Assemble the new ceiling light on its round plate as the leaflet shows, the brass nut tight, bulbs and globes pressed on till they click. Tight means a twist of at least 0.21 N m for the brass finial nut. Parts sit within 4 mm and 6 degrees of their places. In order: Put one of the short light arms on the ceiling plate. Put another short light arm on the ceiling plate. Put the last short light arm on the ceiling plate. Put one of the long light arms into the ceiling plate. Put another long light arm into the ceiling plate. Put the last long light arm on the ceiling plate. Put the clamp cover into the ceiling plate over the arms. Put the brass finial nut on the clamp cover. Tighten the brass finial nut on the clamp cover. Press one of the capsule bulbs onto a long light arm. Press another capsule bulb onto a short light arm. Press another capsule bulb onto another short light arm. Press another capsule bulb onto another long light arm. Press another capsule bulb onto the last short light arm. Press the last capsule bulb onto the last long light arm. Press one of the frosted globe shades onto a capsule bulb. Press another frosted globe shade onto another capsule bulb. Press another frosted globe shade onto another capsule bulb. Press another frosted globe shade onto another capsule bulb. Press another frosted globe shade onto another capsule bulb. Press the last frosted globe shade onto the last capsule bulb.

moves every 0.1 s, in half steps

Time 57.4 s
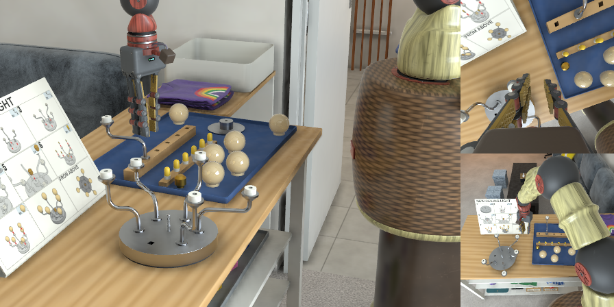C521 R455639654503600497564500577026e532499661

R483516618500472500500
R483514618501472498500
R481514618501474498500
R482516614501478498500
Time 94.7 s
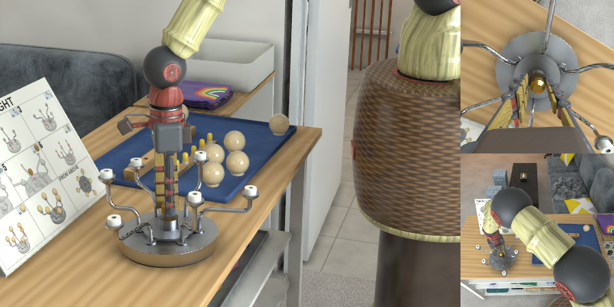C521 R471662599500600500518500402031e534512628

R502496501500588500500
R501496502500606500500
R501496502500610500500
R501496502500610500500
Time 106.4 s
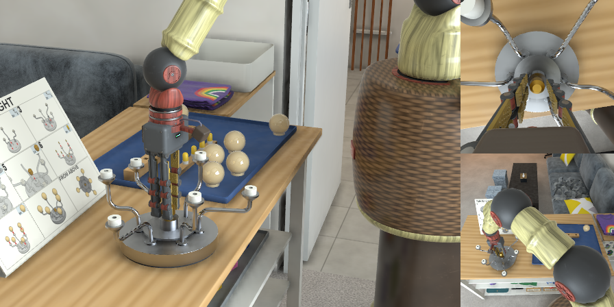C521 R471663599500600500535500594036e534513628

R504496501500390500500
R503496503500390500500
R501496502500390500500
R501496502500390500500
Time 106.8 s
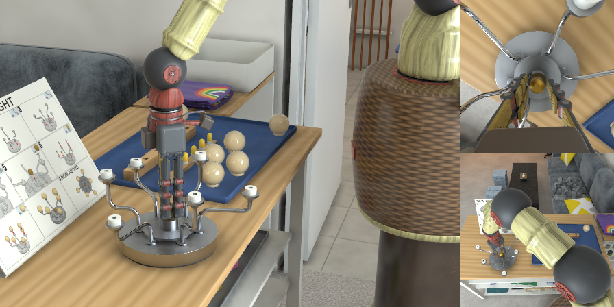C521 R471663599499600500454500589036e534513628

R501496502500390500500
R503496503500390500500
R504496501500390500500
R502496501500390500500
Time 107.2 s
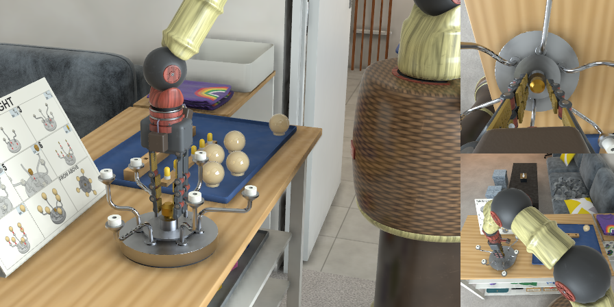C521 R472663599500600500403500526036e534513628

R502496501500390500500
R501496502500390500500
R503496503500390500500
R501496502500390500500
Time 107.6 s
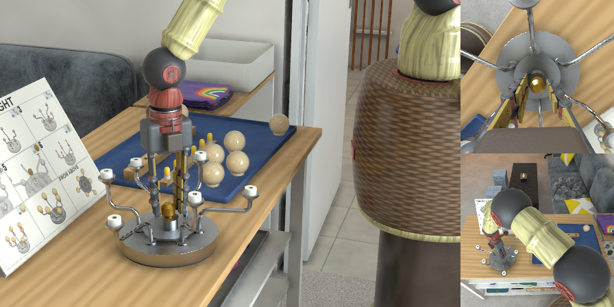C521 R471663599500600500411500455036e534513628

R502496501500390500500
R502496501500390500500
R503496503498390499500
R503496503498390499500
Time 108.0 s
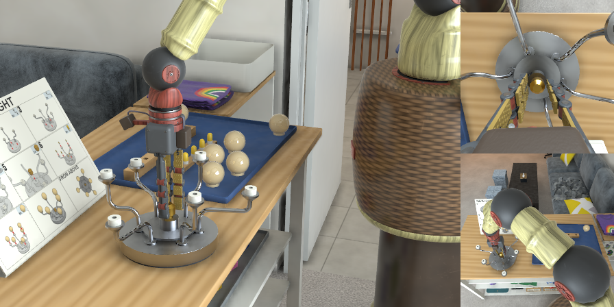C521 R471663599500600500483500401036e534513628

R501496502499396502500
R502496501499436502500
R504496501500478500500
hold
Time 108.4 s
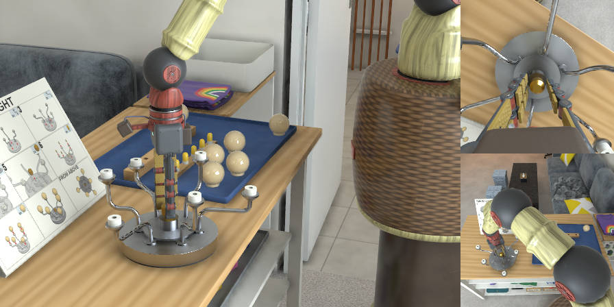C521 R471663599500600500523500403036e534513628

hold
R501496502500502500479
R501496502500504500500
hold
R503496503500510500500
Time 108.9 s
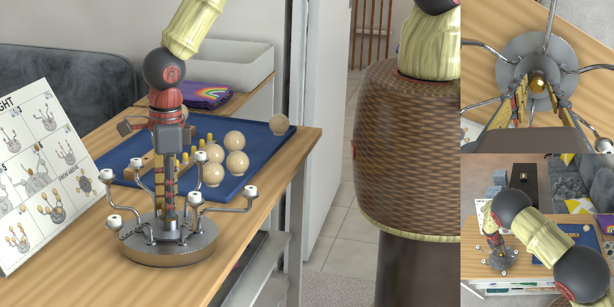C521 R471663599500600500521500402036e534513628

R504496501500548500500
R502498501499588502500
R501498502499606502500
R501496502500610500500
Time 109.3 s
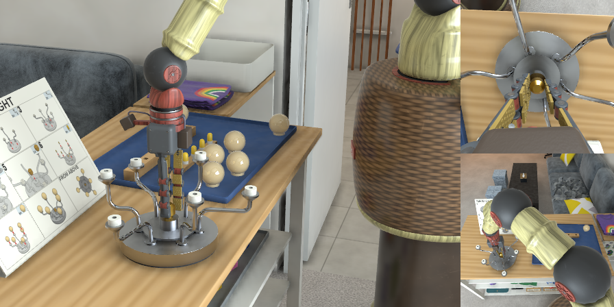C521 R472663599499600500467500406027e534513628

R501496502500610500500
R501496502500610500500
R501496502500610500500
R503496503500610500500
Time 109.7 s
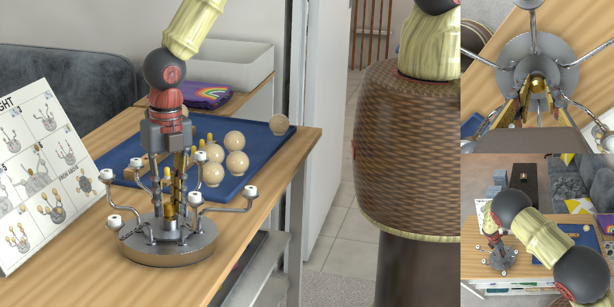C521 R471663599500600500408500461026e534513628

R503496503500612500500
R503496503500612500500
R503496503500610500500
R503496503500610500500
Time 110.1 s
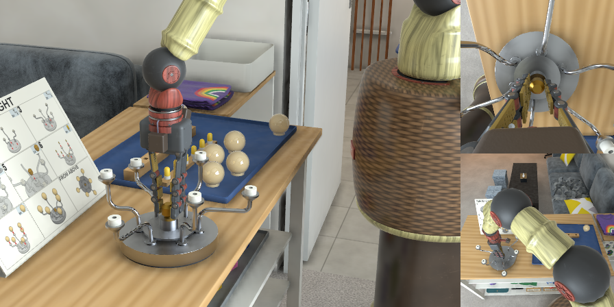C521 R471663599500600500406500533026e534513628

R503496503500610500500
R503496503500610500500
R503496503500610500500
R503496503500610500500
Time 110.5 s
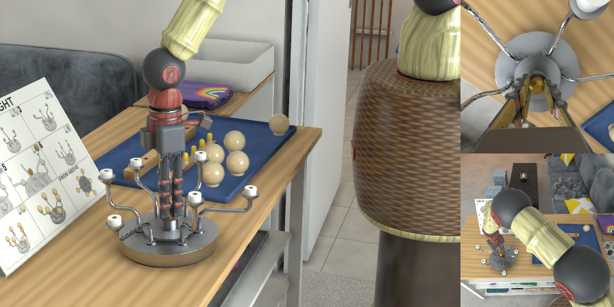C521 R471663599500600500471500596026e534513628

R503496503500612500500
R504496501500612500500
R504496501500610500500
R504496501500610500500
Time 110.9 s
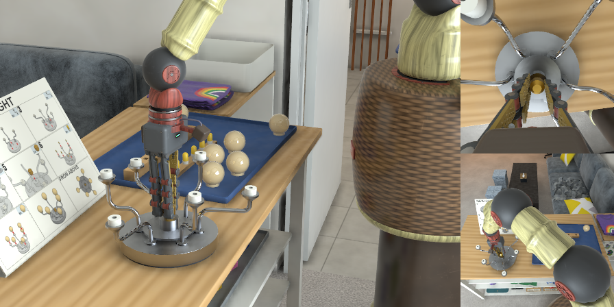C521 R471663599500600500551500586026e534513628

R504496501500610500500
R504496501500610500500
R504496501500610500500
R502496501500610500500
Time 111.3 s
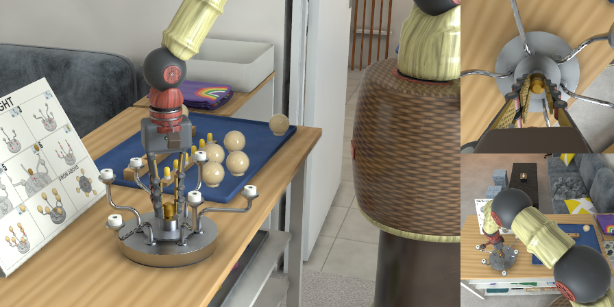C521 R471663599500600500598500520026e534513628

R502496501500610500500
R502496501500612500500
R502496501500612500500
R502496501500602500500
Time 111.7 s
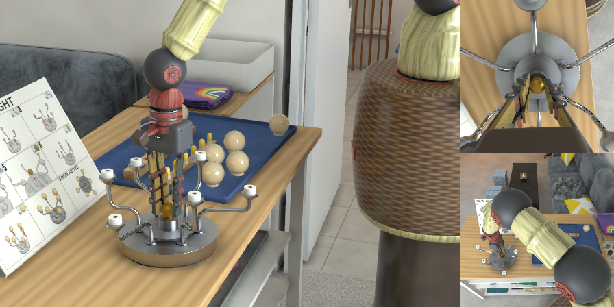C521 R471663599500600500580500440026e534513628

R502496501500564500500
hold
R501496502500504500500
hold
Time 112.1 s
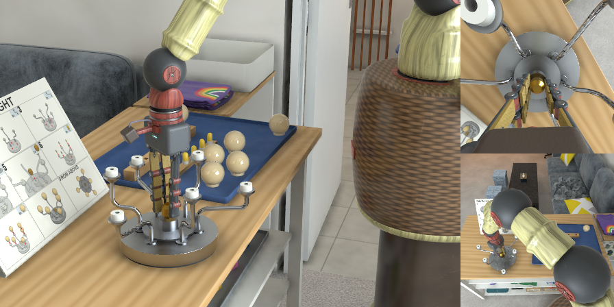C521 R471663599500600500560500420026e534514628

hold
hold
R502496501500498500510
R502496501500488500500
R502496501500448500500
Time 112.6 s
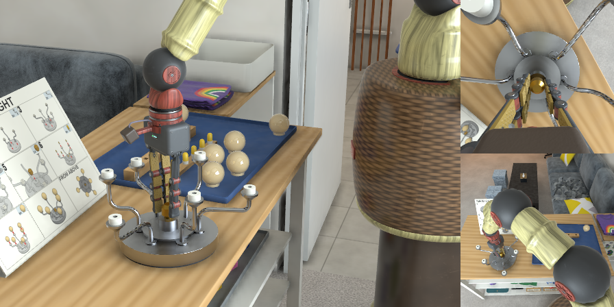C521 R471663599500600500563500422026e534514628

R501496502500408500500
R501496502498390499500
R503496503498386499500
R503496503500386500500
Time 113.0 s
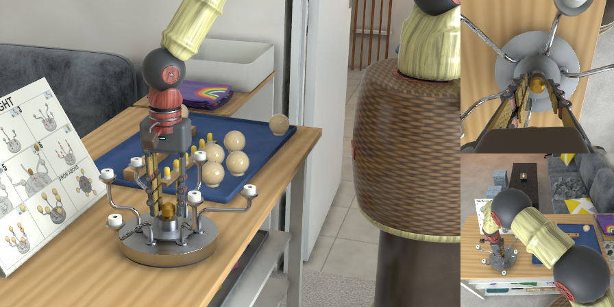C521 R471663599500600500599500488036e534514628

R503496503500386500500
R502496501500386500500
R502496501500386500500
R501498502500386500500
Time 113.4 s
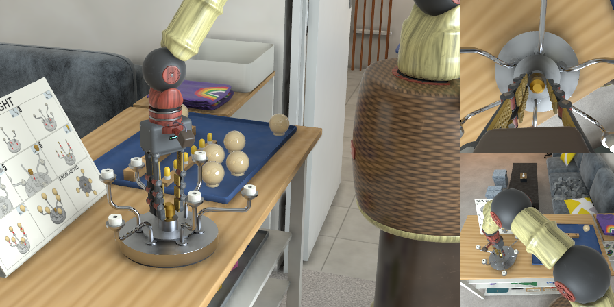C521 R471663599500600500574500567036e534514628

R503498503498386499500
R503496503498386499500
R501494502499386502500
R501496502499386502500
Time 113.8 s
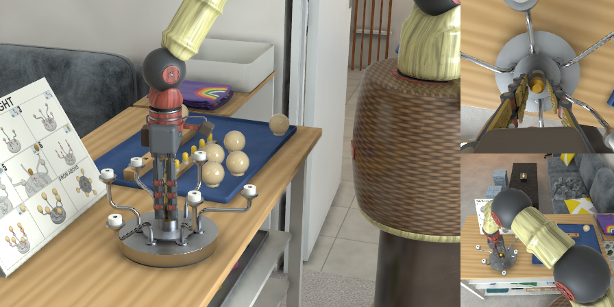C521 R471663599500600500497500600036e534513629

R504496501500386500500
R504496501500386500500
R501496502500386500500
R501496502500386500500
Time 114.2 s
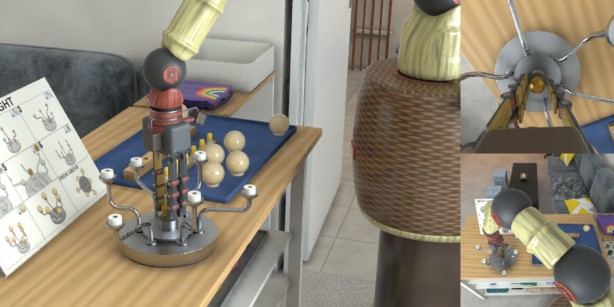C521 R471663599500600500422500563036e534514628

R501496502500386500500
R502496501499386502500
R502496501499394502500
R503496503500434500500
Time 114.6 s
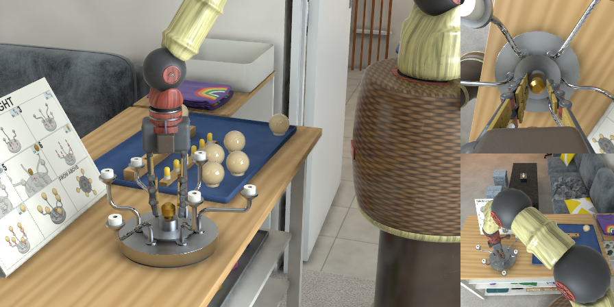C521 R471663599500600500401500484036e534514628

R503496503500476500500
hold
hold
R502496501500502500479
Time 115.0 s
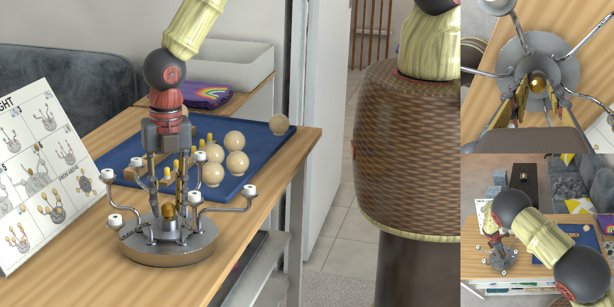C521 R471663599500600500404500473036e534514628

R502496501500504500500
hold
R503496503500510500500
R503496503500550500500
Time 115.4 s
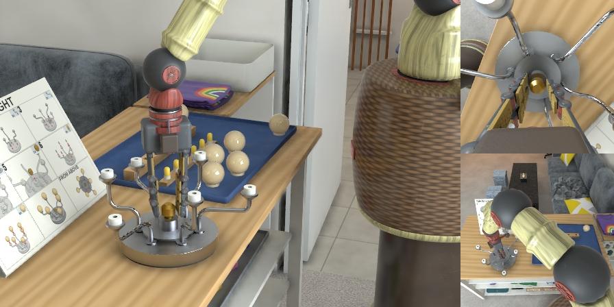C521 R471663599500600500403500478033e534514628

R501496502500592500500
R503496503500610500500
R503496503500614500500
R503496503500614500500
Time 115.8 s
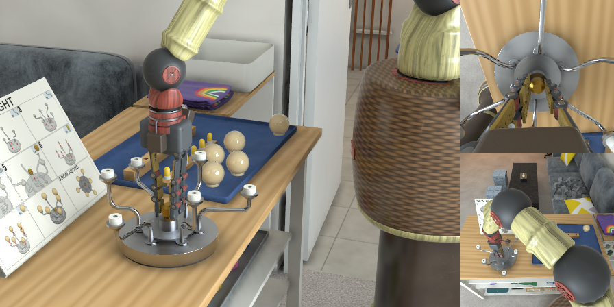C521 R471663599500600500414500551026e534514628

R503496503500614500500
R504496501500614500500
R504496501500614500500
R504496501500616500500
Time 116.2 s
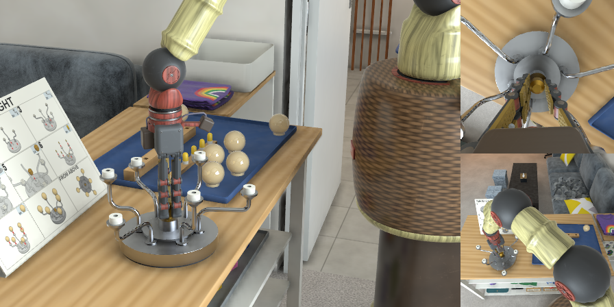C521 R471663599500600500483500598026e534514628

R504496501500616500500
R504496501500614500500
R504496501500614500500
R504496501500614500500
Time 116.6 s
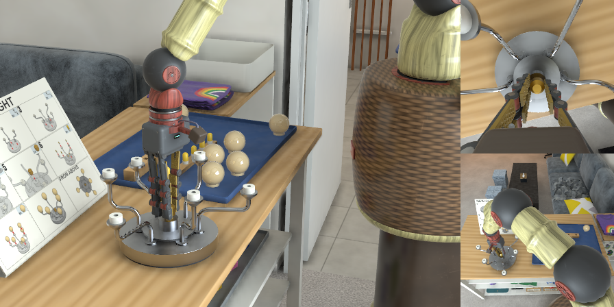C521 R471663599500600500564500577026e534514628

R502496501500614500500
R502496501500614500500
R502496501500616500500
R502496501500616500500
